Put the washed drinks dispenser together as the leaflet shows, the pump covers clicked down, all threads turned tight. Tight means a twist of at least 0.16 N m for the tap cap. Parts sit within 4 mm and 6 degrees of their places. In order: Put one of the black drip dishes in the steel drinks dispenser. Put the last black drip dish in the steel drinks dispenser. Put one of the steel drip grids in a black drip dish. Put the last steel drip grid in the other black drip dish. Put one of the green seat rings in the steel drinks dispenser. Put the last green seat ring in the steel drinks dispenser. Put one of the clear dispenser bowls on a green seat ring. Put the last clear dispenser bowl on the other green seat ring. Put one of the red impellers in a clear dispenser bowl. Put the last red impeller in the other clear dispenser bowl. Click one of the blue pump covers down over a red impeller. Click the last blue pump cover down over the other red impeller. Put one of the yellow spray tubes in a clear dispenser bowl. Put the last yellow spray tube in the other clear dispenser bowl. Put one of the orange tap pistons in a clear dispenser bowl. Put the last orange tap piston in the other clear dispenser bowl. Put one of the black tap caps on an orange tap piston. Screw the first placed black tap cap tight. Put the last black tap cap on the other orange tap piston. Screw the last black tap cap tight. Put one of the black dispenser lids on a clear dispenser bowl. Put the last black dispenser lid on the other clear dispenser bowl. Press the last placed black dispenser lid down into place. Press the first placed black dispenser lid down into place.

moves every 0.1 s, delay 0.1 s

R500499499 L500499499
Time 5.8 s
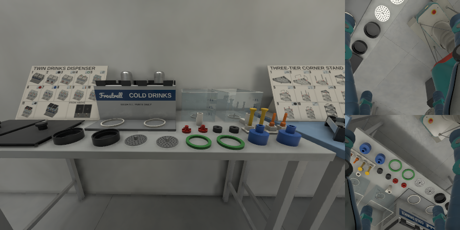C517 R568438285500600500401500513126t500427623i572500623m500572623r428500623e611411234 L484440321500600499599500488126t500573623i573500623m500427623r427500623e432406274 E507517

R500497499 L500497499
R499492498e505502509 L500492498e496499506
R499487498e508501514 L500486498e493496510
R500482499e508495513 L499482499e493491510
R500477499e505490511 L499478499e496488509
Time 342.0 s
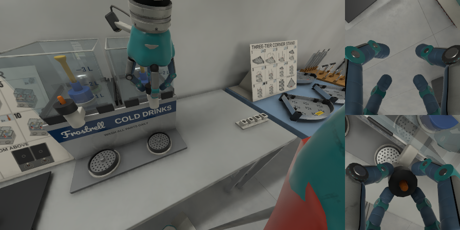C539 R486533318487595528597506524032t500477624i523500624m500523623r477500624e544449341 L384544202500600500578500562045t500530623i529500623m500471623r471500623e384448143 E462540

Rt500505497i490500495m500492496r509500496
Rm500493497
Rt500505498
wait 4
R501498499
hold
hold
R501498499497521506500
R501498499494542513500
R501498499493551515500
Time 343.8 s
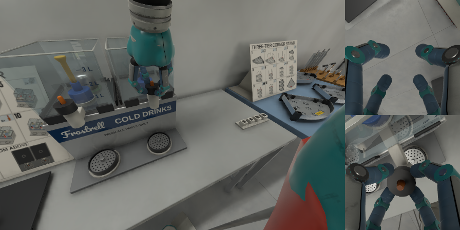C539 R486533317488595528553531421030t500477623i521500622m500521622r479500623e547457343 L384544202500600500578500562045t500530623i529500623m500471623r471500623e384448143 E462540

R500499500493552515500t500508496i491499497m500493498r509499496
R500499500493552515500t500509496i491499497m500492497r510499495
R501500500494552515500i491499497r510499495
R500500499494552515500i492499498r510499496
R500499499494552516500i492499498r511499495
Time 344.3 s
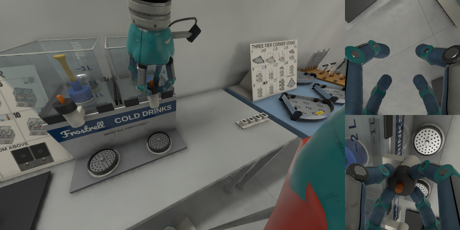C539 R486533317488595528457521412029t500478623i520500621m500521622r478500623e549463344 L384543202500600500578500562045t500530623i529500623m500471623r471500623e384448142 E462540

R500499500494552516500i493499499r511499495
R500500500493552516500e505513501
R500501500493551516500
R500501500493551515500i492499498m499492497r510499496
R500502500493552515500i491499497m499492497r508499497
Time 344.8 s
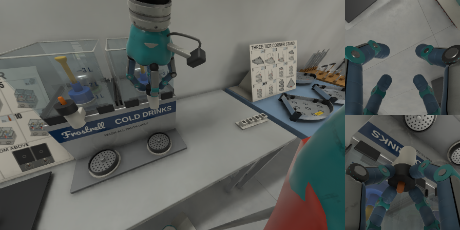C539 R486533317487595528401491485028t500479622i520500622m500520622r481500621e550471345 L384544202500600500578500562045t500530623i529500623m500471623r471500623e384449143 E462540

R500502500493552515500i491499497m499491497r507499498e503515500
R500503500493551515500
R500503500492551515500
R500503500492552516500i490499496m500496498r506499498
R500503501493552516500i490499496r506499499
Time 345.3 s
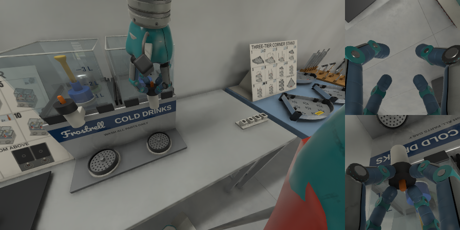C539 R486532317488595528437471572025t500480622i520500623m500518622r481500620e551478344 L384543202500600500578500562045t500530623i529500623m500471623r471500623e384449143 E462540

R499504501493552516500i490499496m500494497r506499499
R499504501492552516500i490499496r505499500e504519497
R499504501493548515500t500504499i493500497m500499500e503517497
R499503502496530509500t500505498i492500496r506500499
R499503502498511504500t500503498i494500497m500503501r503500500
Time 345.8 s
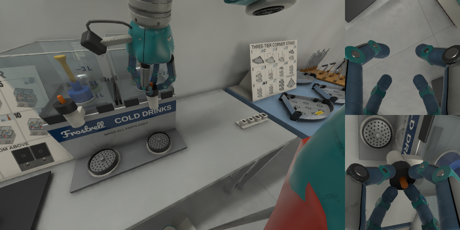C539 R486532317488595528528476593020t500480622i518500622m500513619r482500620e552488343 L384543202500600500578500562045t500530623i529500623m500471623r471500623e384449143 E462540

Rt500503499i495500498
hold
Rr503500501
R498502502t500501499i499500499m500504501r500500502
R498501502t500496500i505500500m500509502r494500503
Rt500493501i510500502m500512503r490500504
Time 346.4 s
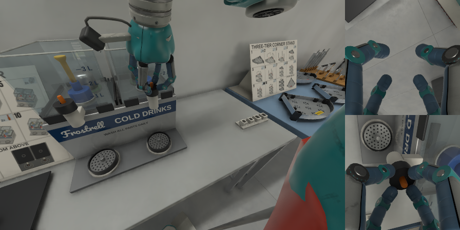C539 R486532317487595528530477593027t500478622i518500621m500518621r482500620e553488343 L384543202500600500578500562045t500530623i529500623m500471623r471500623e384448143 E462540

Rt500493501i510500502m500510502r489500503
R500502500
R501502499501496499500t500499500r497500500
R501501499503479494500
R500500500506460489500
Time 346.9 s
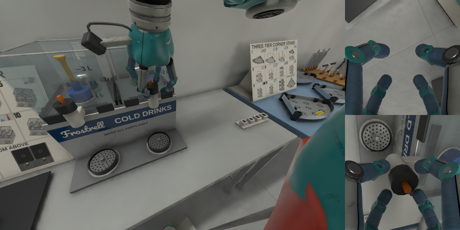C539 R486533317487595528524476594043t500472623i528500623m500528623r471500623e553489342 L384543202500600500578500562045t500530623i529500623m500471623r471500623e384448142 E462540

R500499500507450486500
R501499500507448485500
R501499499507448485500e498479503
R501499499507448485500
R501498500507448485500
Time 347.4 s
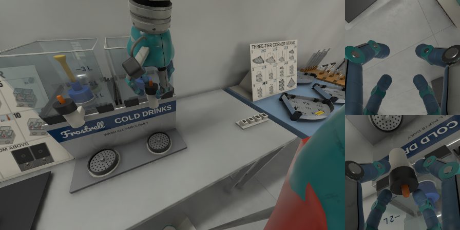C539 R486534317487595528435471570043t500472623i528500623m500528623r471500623e552480344 L384543202500600500578500562045t500530623i529500623m500471623r471500623e384449142 E462540

R501499500507448485500
R500499499507448485500
R500499499507449485500
R500498500507448485500
R501498500506449485500
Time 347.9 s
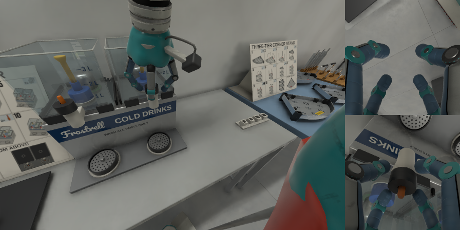C539 R486534317487595528402492482043t500472623i528500623m500528623r471500623e551472345 L384543202500600500578500562045t500530623i529500623m500471623r471500623e384448142 E462540

R501499500506448485500
R501499499507448486500e497485499
R500499499507448486500
R500498499507448485500
R500498500507448485500
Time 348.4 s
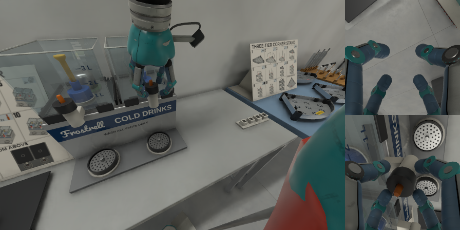C539 R486533317488595527461520410043t500472623i528500623m500528623r471500623e549464344 L384543202500600500578500562045t500530623i529500623m500471623r471500623e384448142 E462540

R501499500507448485500
R501499499507448486500
R501499499507448486500e496485498
R500499500507448485500
R500499500507448485500
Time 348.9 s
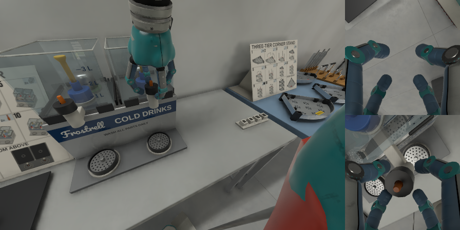C539 R486534318488595528556530423043t500472623i528500623m500528623r471500623e547458343 L384543202500600500578500562045t500530623i529500623m500471623r471500623e384449142 E462540

R501499499507448485500
R501498499507448486500
R501498500507448486500
R500499500506452486500
R500499499504470491500
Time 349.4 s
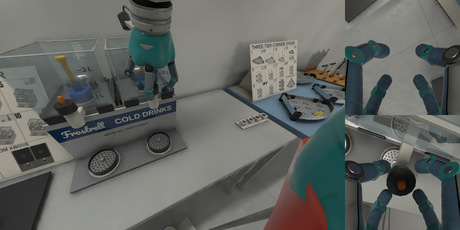C539 R486534318488595528599508515043t500472623i528500623m500528623r471500623e544450341 L384544202500600500578500562045t500530623i529500623m500471623r471500623e384449143 E462540

R500498499502489497500
hold
R501499500500500500500t500504500i495500500m500497500r504500500
Rt500505500m500496500r510500500
Rt500505500i494500500m500496500r505500500
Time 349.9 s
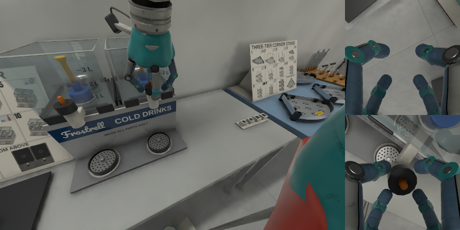C539 R486534318488595528597505525038t500475623i525500623m500526623r475500623e544450341 L384544202500600500578500562045t500530623i529500623m500471623r471500623e384449143 E462540

Rt500501500i494500500m500496500r505500500
Ri499500500m500496500r504500500
Rm500496500r501500500
Rt500502499i496500499m500499500r502500499
Rt500506498i490500496m500495498r507500497
Rt500509497i485500494m500491496r512500495
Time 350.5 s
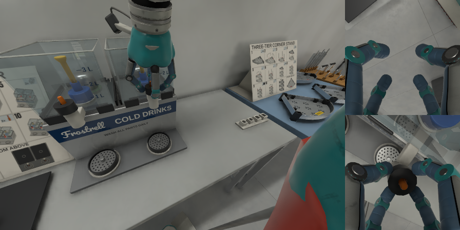C539 R486534318488595528597505524029t500477623i522500623m500519622r479500623e544450341 L384544202500600500578500562045t500530623i529500623m500471623r471500623e384449143 E462540

Rt500508497i487500495m500493497r511500496
Rt500506498i490500496m500496498r509500497
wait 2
R500498499497521506500
R500498499495542512500
R500498499494551515500
R501498500494552516500
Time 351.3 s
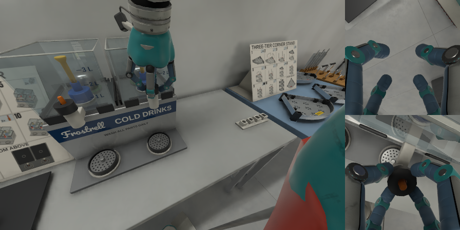C539 R486534317488595528599514494030t500476623i522500623m500519622r479500623e545452342 L384544202500600500578500562045t500530623i529500623m500471623r471500623e384449143 E462540

R501498500493552516500e504510501
R500499500493552515500i492500498m500497499
R500499499493552515500
R500499499494552515500
R500499500494551515500
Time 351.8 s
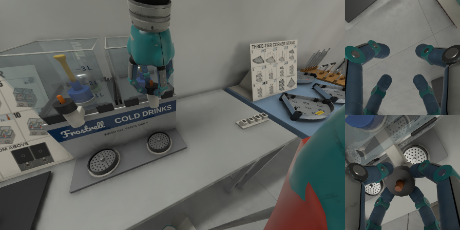C539 R486533317488595528545530416030t500476623i521500623m500520621r478500624e547457343 L384543202500600500578500562045t500530623i529500623m500471623r471500623e384448142 E462540

R500499500494552516500i494500498r511500495
R500499500494552516500
R500499500493552515500m499495499r512500494
R500499500493552515500m499494499
R500500500494552516500i493500498m499492497r514500493e502512500
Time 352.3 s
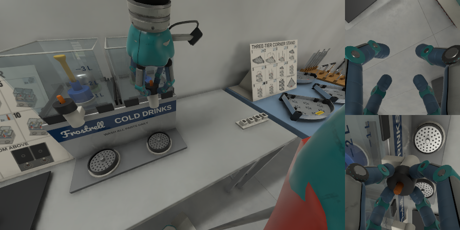C539 R486533318489595528441516421030t500478623i520500622m500521622r477500624e549467344 L384543202500600500578500562045t500530623i529500623m500471623r471500623e384448142 E462540

R500500499494552516500t500505498i492500498m499490496r515500493
R501500499494552516500t500506498i491500497m498488495r516500492
R501501500493552515500m498488495
R500501500493552515500t500505498i490501497m498488494r515501493
R500501499493552516500i490501497m498487494r513501494
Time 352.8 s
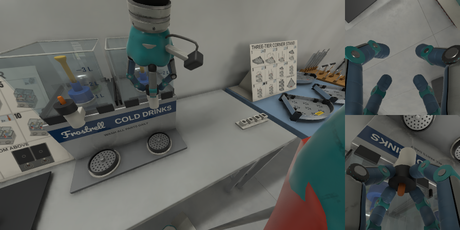C539 R486533318488595528401490494029t500480622i520500622m500522623r479500623e551473344 L384544202500600500578500562045t500530623i529500623m500471623r471500623e384449143 E462540

R500501499494552516500i490501497m498488495r513501495e502516499
R500501499494552515500t500504499i489502496m498488494r513502494
R500500499493552515500t500503499i488502496m498487494r514502494
R500500500493552516500i488502495m498487493r513502494
R500501500494551516500i488502495m498488495r512502495e502516497
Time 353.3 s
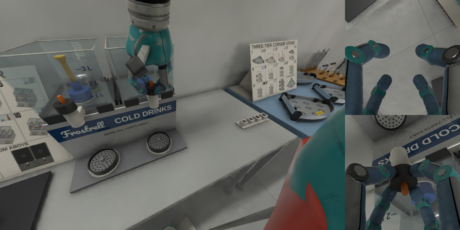C539 R486533318489595528445471578027t500480621i522500624m500521622r480500622e552481344 L384543202500600500578500562045t500530623i529500623m500471623r471500623e384448142 E462540

R500502499494552515500i487502494m498492497r511502495
R500502499494548514500i487502494m499492497r510502496
R500502500496530510500i487502494m499493497r510502496
Ri487502494m499493497r510502497
R499502500499502501500t500503500i491502497m499496499r506502499
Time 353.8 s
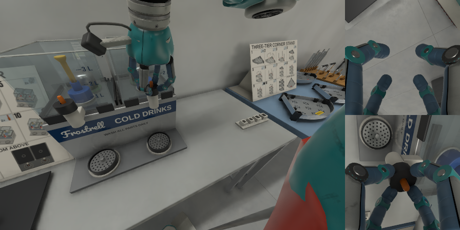C539 R486533318488595528529476593026t500478622i521500623m500518621r481500621e553489342 L384543202500600500578500562045t500530623i529500623m500471623r471500623e384448143 E462540

Ri492502497m499496499r506502499
Rt500503499i492502497m499496499r507502499
Ri494501498m499497499r505501499
R499501500t500501499i498501499m500499499r502500499
R499500500t500499500i501500500m500501500r499500500
Rt500498500i502500500m500502500r498500500
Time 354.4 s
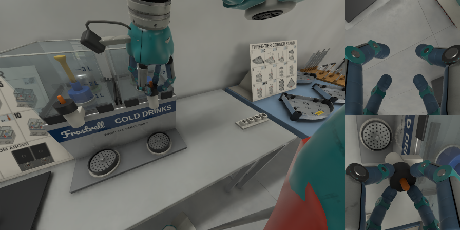C539 R486532318488595528530477592027t500478623i522500623m500518621r481500621e552489342 L384543202500600500578500562045t500530623i529500623m500471623r471500623e384448143 E462540

Rt500496500i503500500m500504500r497500500
R500503499t500495500i504500500m500505500r496500500
R499504499501495499500t500497500i504500500m500505501r496500500
R499502499503477494500m500504501
R500500499505458488500m500503501r499500500
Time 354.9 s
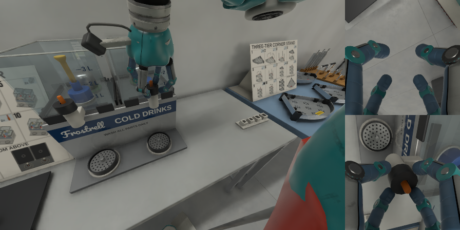C539 R486534318488595528528476593037t500473623i526500623m500523621r476500621e553490342 L384543202500600500578500562045t500530623i529500623m500471623r471500623e384448142 E462540

R501499500507449485500m500501500
R501499500507447485500e498480503
R501499499506447485500i501500500r499500501
R500499499506447485500t500499500m500501501r498500501
R500499499507446484500m500502501r498500501
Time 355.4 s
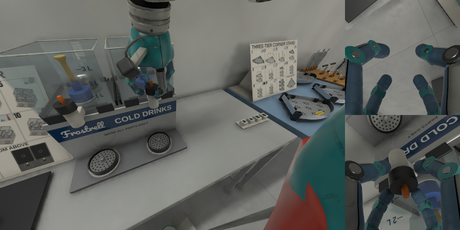C539 R486534318488595528440471575039t500473623i527500624m500525622r475500621e552481344 L384543202500600500578500562045t500530623i529500623m500471623r471500623e384448142 E462540

R501498500507447484500r498500501
R501498500507447485500e497480501
R501499500506447485500m500501501
R500499499507446484500
R500499500507447485500r499500500
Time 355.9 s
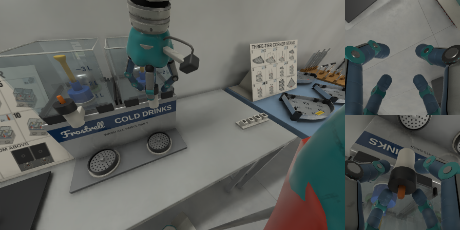C539 R486534317488595527401492486042t500472623i528500624m500527623r473500623e550471344 L384543202500600500578500562045t500530623i529500623m500471623r471500623e384448142 E462540

R500499500507447485500
R501499499506446484500
R501498499506446484500
R500498500507447485500
R501499500507447485500
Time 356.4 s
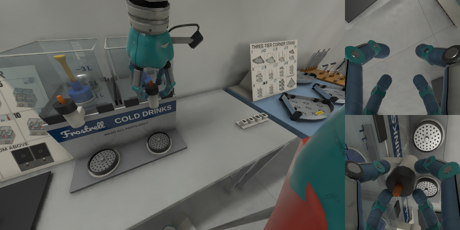C539 R485534317489596527460521411043t500472623i528500624m500528623r472500623e548464344 L384543202500600500578500562045t500530623i529500623m500471623r471500623e384448142 E462540

R501499499507446485500e494485497
R500498499507446485500
R500498499506450486500
R501499500504469491500
R501499500
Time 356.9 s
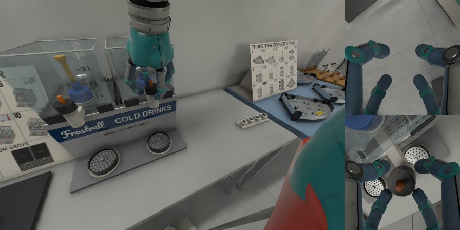C539 R485534317488595528556530423043t500472623i528500624m500528623r472500623e546457343 L384543202500600500578500562045t500530623i529500623m500471623r471500623e384448142 E462540

R500499500500498499500
Rt500503500i495500499m500495499r504500500
Rt500510500i494500499
R501498499t500504500i494500500m500495500r504500500
Rt500502500i495500500m500496500r504500500
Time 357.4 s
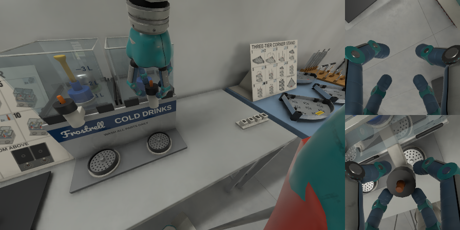C539 R485534318489595528565528429036t500475623i525500623m500525623r474500623e546456343 L384543202500600500578500562045t500530623i529500623m500471623r471500623e384448142 E462540

R501499499t500499499i496500500m500496500r504500500
Ri499500500m500498500r505500500
Rt500504499i496500499m500496499r503500499
Rt500509497i489500495m500490496r510500496
Rt500511496i486500493m500487494r512500494
Ri487500494
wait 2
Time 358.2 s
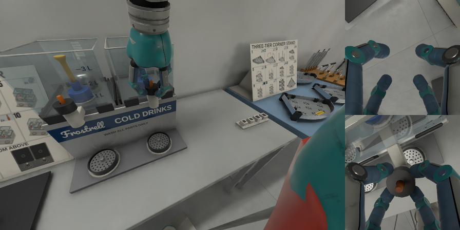C539 R486534318489595528565528429031t500476623i520500623m500521622r478500622e546456343 L384543202500600500578500562045t500530623i529500623m500471623r471500623e384448142 E462540

R500498499498520506500i487500495r512500495
R500498499496539512500
R500498499495546514500t500510496m500487495r513500495
R501498500495547513500t500511496r515499494
R500498500495547513500m500487494r516499493
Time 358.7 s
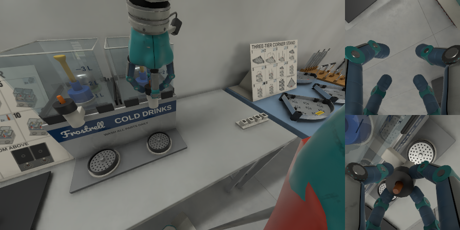C539 R486534317489595528515530406030t500477623i519500622m500521622r477500623e547460344 L384543202500600500578500562045t500530623i529500623m500471623r471500623e384448142 E462540

R500498500495548514500m500486494r517499492
R500499500495548515500i488499495m500485493r518499491e503510501
R500499500495547515500t500511495i486499494m499483492r520499490
R500499500494547514500
R500499501495545514500m499484492
